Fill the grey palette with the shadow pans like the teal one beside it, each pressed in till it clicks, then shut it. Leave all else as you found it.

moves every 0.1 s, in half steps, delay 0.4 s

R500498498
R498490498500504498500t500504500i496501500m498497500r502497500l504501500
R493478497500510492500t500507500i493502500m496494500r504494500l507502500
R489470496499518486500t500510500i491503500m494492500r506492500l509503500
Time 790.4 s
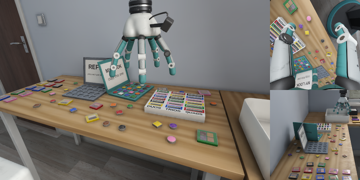C523 R504530354500600500406500534158t500410647i585472647m553573647r447573647l415472647e424449294

R485466497499526482500t500510500i491503500m494492500r506492500l509503500
R485470497500530480500t500508500i490503500m494492500r506492500l510503500
R485472495502530479500t500506500i490503500m494492500r506492500l510503500
R483474495504530479500t500505500i490504500m494491500r506491500l510504500
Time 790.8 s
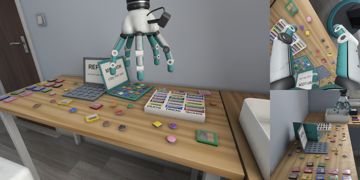C523 R503526354505600499409505541148t500418647i578474647m548567647r452567647l422474647e420448292

R483476497504530479500t500506500i490504500m494491500r506491500l510504500
R485476497504530479500t500507500i490504500m494491500r506491500l510504500
R485478495504528479500t500508500i490503500m493491500r507491500l510503500
R483478495506528476500t500508500i489503500m493491500r507491500l511503500
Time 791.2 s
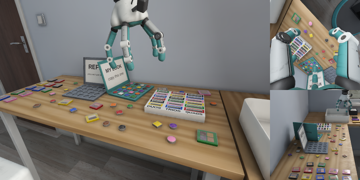C523 R500520353520598498422518560125t500427647i566478647m541556647r459556647l434478647e412447286

R483478497508528476500t500508500i489503500m493491500r507491500l511503500
R485476497510528478500t500508500i489504500m493491500r507491500l511504500
R487478496512528477500t500508500i489504500m493491500r507491500l511504500
R485480497512526479500t500509500i489504500m493490500r507491500l511504500
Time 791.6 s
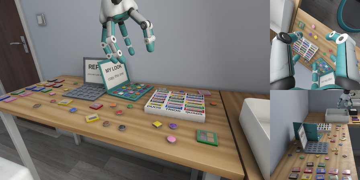C523 R497515353536593495441527576101t500437647i554483647m533545647r467545647l446483647e407447280

R487480496510524480500t500510500i489503500m493490500r507490500l511504500
R491486496508516486500t500511500i489503500m493490500r507490500l511503500
Rt500511499i489503499r507490499l511503499
Rt500511499i494502499m496495499r504495499l506502499
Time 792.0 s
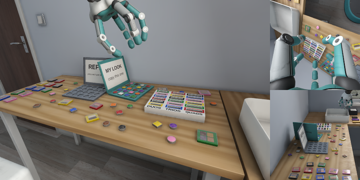C523 R494510352550586493462528588076t500447647i541487647m525535647r475535647l459487647e403448274

R502500500500500500500t500511500i495502500m497496500r502496500l505502500
Rt500511500m498497500
Rt500504498i492503497m495493497r505493497l508502497
Rt500501500i499500500m500499500r501500500l501500500
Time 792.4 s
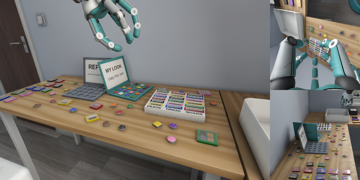C523 R493508352555583493471528592050t500461646i529490647m518525647r483524647l471491647e402448272

R511506502500502502500t500502500
R525514505503504506500t500507498i492503496m495493496r505493496l508503496
R551528512506508511500t500516493i478507488m486481488r513481488l522507488
R579542519509512517500t500500501i503499501m501502501r498502501l497499501
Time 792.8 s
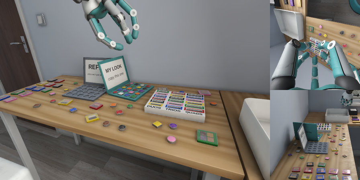C523 R493508352555583493471528592037t500469646i523492645m515520646r486520645l477492645e402448272

R598554524512516522500
R605558524512518522500
R605558524512518522500
R605558526510518522500
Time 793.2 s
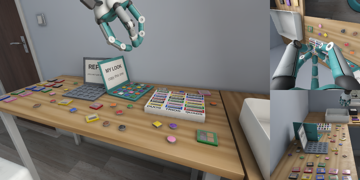C523 R503514354548588493474522594015t500480642i513496640m508511641r492511640l488496640e408447282

R605558526510520522500
R605560524510520522500m501501500
R600558523508518521500
R596554522506518521500
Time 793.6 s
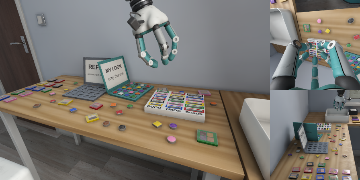C523 R525527360531595495485510598038t500472646i526491646m516521647r484522646l474491646e428450299

R590550521506518519500
R583548520505516517500
R575548518505514515500
R551546510504510509500
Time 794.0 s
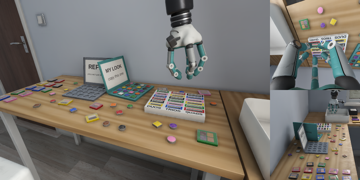C523 R546540366513599497498503600039t500472646i526491647m516522647r484522647l474491646e453464312

R525536505503506504500
R509514502
R502502500
hold
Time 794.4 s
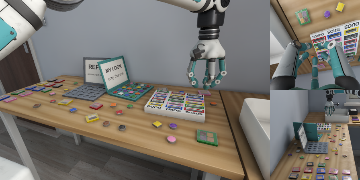C523 R561551370501600499508500600039t500472646i526491647m516522647r484522647l474491647e472483319

R498498498
B501500500
B507497500
B517491500
B529484500
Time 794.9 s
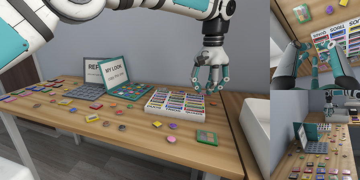C523 R563554370501600500510500600039t500472646i526491647m516522647r484522647l474491647e473485320

B539479500
B545477500
B545477500
B541479500
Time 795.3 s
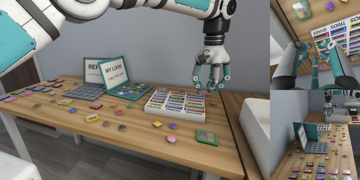C523 R568553375501600500509500600039t500472646i526491647m516522647r484522647l474491647e479485325

B533482500
B523488500
B511494500
hold
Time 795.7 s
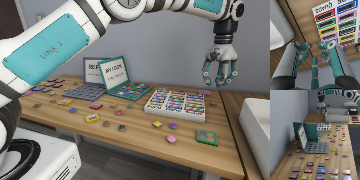C523 R584554390501600500509500600039t500472646i526491647m516522647r484522647l474491647e494485339

hold
hold
hold
hold
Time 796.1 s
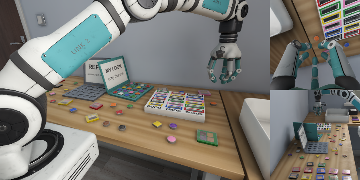C523 R589554394501600500509500600039t500472646i526491647m516522647r484522647l474491647e499484344

hold
hold
R498498498
hold
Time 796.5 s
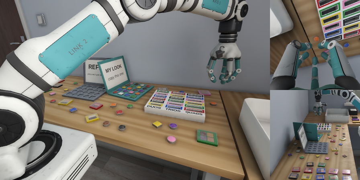C523 R589554394501600500509500600039t500472646i526491647m516522647r484522647l474491647e500485344

Re502492502
R498498498e502482502
Re502474502
Re505472503
Re505470503
Re505470503
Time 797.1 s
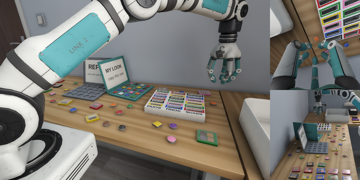C523 R589554394501600500509500600039t500472646i526491647m516522647r484522647l474491647e500483344

Re505472503
Re505476503
Re503482504
R498496500
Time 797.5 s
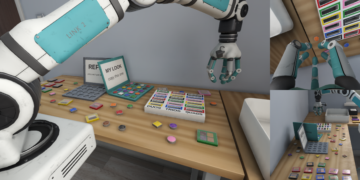C523 R589554394501600500509500600039t500472646i526491647m516522647r484522647l474491647e500477344

hold
hold
hold
hold
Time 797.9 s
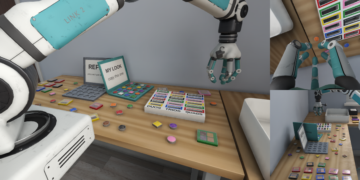C523 R589554394501600500509500600039t500472646i526491647m516522647r484522647l474491647e501473345

R498508498
R498524498
R496550501
R496572501500498500500
R496584501
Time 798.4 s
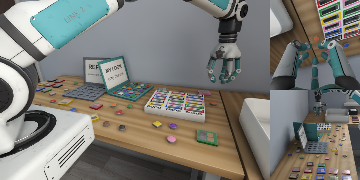C523 R589555394501600500509500600039t500472646i526491647m516522647r484522647l474491647e501473345

R496578501500498500500
R496560501
R496536501
R498514500
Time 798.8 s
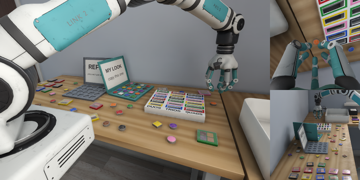C523 R589569395500600500509500600039t500472646i526491647m516522647r484522647l474491647e503477346

R498502498
hold
hold
hold
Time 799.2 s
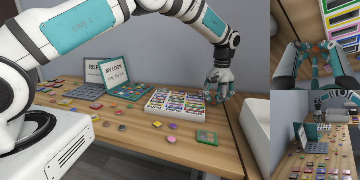C523 R588579395500600500508500600039t500472646i526491647m516522647r484522647l474491647e505481347

hold
R496496499
R496494499
hold
R498496498
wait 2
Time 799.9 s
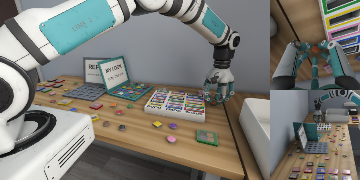C523 R588578395500600500508500600039t500472646i526491647m516522647r484522647l474491647e505480347

R498508500
R500518500
R500522500
R500518500
R498512500
R498506498
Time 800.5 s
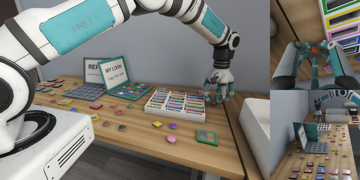C523 R588580395500600500508500600039t500472646i526491647m516522647r484522647l474491647e505481347

R498508498
hold
Rr500501500
hold
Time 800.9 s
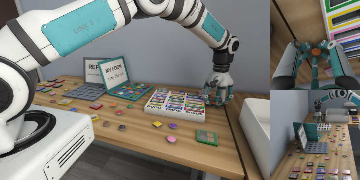C523 R588583395501600500508500600039t500472646i526491646m516522646r484522646l474491646e506483348

Rt500501500i499501500m499499500r501499500l501501500
R496506499t500505500i496502500m497497500r503496500l504502500
R496504499
Rt500505500i496502500m497496500r503496500l505501500
Rt500505500i496501500m498496500r503496500l505501500
Ri496501500m498496500r503496500l505501500
Rt500505500i496501500m497496500r503496500l505502500
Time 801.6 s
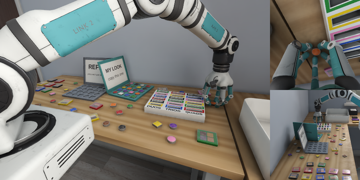C523 R588583395500600500508500600032t500476646i523492646m514520646r486520646l476493647e506483348

R498506498t500499500i501500500m500501500r500500499l505502500
R498506498t500502498i497501498m498498498r502497498l503501498
R498506498500500502500t500505497i493502496m496494496r504494496l506502496
Ri493502497r504494497l505502497
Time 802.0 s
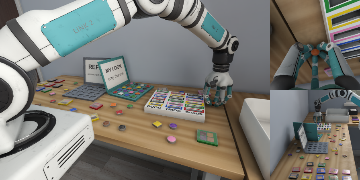C523 R588582395501600500508500600025t500480647i520493647m513517647r488516647l481494647e505482348

R498498498m496495498
R496490499t500504499
R494468499
R486444503
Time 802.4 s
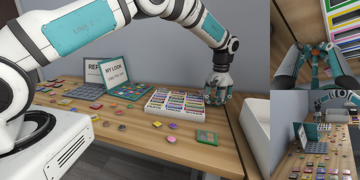C523 R588583395500600500508500600024t500480646i520493646m512517646r489516646l482494646e506483348

R455436509500502500500
R421444513500504500500
R394464519500506500500
R380486521500506500500
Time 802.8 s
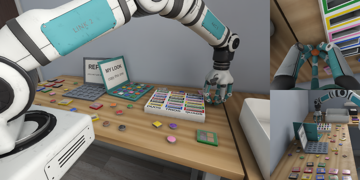C523 R587577395500600500508500600024t500480647i520494646m512517646r489516646l482494646e504479347

R376498522500506500500
R376498520500506500500
R376498520500506502500
R376498522500506502500
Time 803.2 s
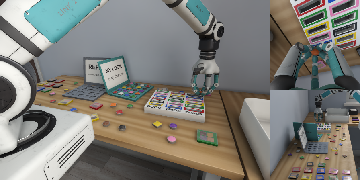C523 R567569399500600500512500599024t500480647i520494646m512517646r489516646l482494646e491463346

R376498522500506502500
R376498520498506502500
R376498520498506502500
R378498522500506500500
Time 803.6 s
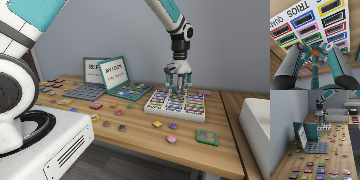C523 R540569404501600500516499599024t500480647i520494646m512517646r489516646l482494646e477452345

R378498520500506500500
R378498520500506502500
R378498520500506502500
R378500522500506502500
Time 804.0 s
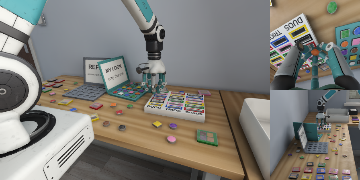C523 R513569409501600500521500598024t500480647i520494646m512517646r489516646l482494646e464445344

R378500522500506502500
R378498520500506502500
R378498520502506502500
R378498522502506502500
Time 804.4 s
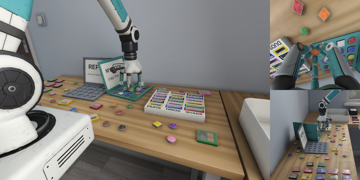C523 R487570414501600500526500597024t500480647i520494646m512517646r489516646l482494646e453442343

R379498526500506502500
R379498528500506502500
R382498531500506502500
R383498535500506502500
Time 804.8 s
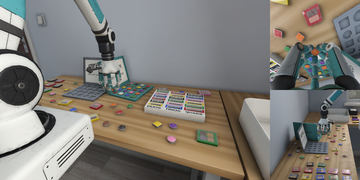C523 R460569419501600500530499595024t500480647i520494646m512517646r489516646l482494646e444440343

R383498539500506502500
R386502543500506502500t500504498i495502498m496494497r504496498l506501498
R396514543500504502500
R414526537500504502500
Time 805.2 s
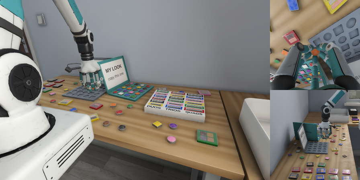C523 R434569425501600500534500594024t500480647i520494646m512517646r489516646l482494646e436442347

R442532526
R466530515
R487518505
hold
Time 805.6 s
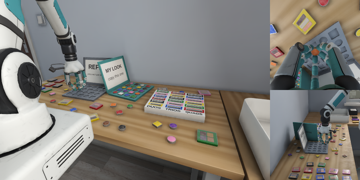C523 R412573434501600499538500593024t500480647i520494646m512517646r489516646l482494647e427447356

hold
R502498498
hold
hold
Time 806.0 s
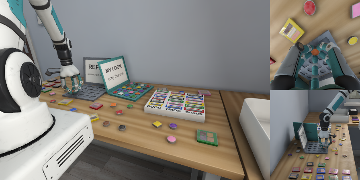C523 R407577436500600500538500592024t500480647i520494646m512517646r489516647l482494647e425450359

R504500497
hold
R504498497
hold
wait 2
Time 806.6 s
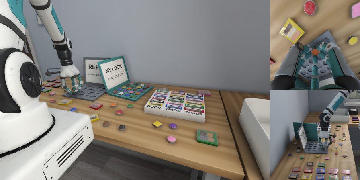C523 R407577436500600500538500592024t500480647i520494646m512517646r489516647l482494647e425450359

R502502498
R504504497
R504506497
R504506497
hold
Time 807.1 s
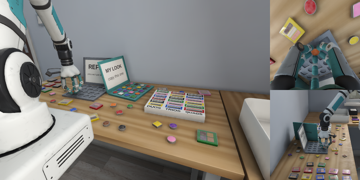C523 R408578436500600500538500592024t500480647i520494646m512517646r489516647l482494647e425450359

hold
hold
hold
R500500498t500503498i496502498m497496497r502497498l504501497
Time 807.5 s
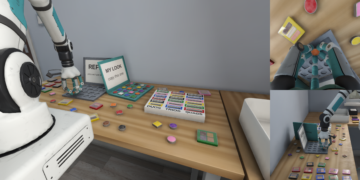C523 R408579436500600500538500592024t500480647i520494646m512517646r489516647l482494647e425450360

R500502500t500501499i499501499m499499499r501499499l501500499
Rt500499500i501500500m500501500r500501500l499500500
R500498498r500501500
R500496498t500499500m501501500r500501500l499500500
R502492498t500499500i501499500r499501500
R502488498t500497500i503499500m502502500r498502500l497499500
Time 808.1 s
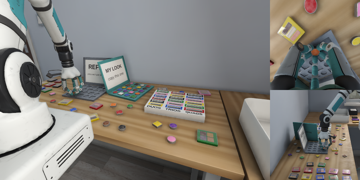C523 R408580436500600500538500592025t500480646i520494646m513517646r488516646l482494646e425451361

R503482495t500494500i506498500m503505500r496505500l493498500
R514468487m503504500
R530458476500502500500i502499500
R562462461500508500500
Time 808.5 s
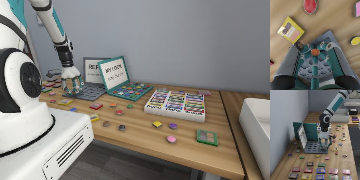C523 R408579436500600500538500592029t500478647i522493646m514519646r487518647l480493647e425450360

R592474451500510500500
R608486448500512500500
R612496450500512500500
R615500453500512500500
